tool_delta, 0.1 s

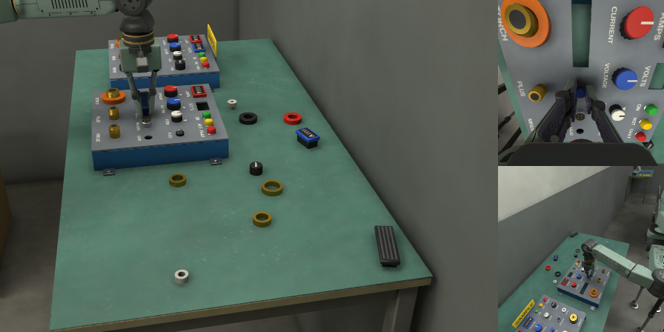R -225 592 1215, 0 100 0, 98 0 21, 13. Base. Camera 664, 0 52 85, 100 -1 0

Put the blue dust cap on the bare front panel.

R500500498500500500512 B500500500
